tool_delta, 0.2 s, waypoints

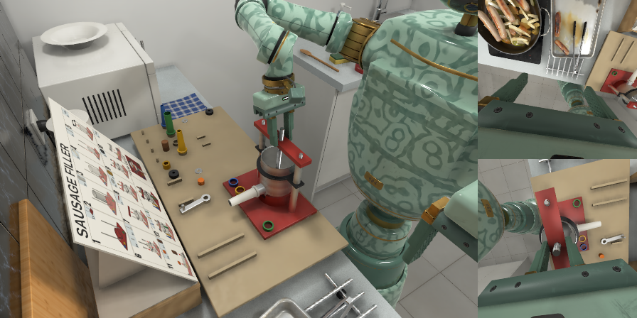R 97 461 584, 10 98 -18, -86 0 -51, 32. L 226 318 138, 0 100 0, -48 0 87, 110. Base. Camera 730, -1 67 74, 100 1 0

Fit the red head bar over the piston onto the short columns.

R499500505500500500468 L500500500 B500500500
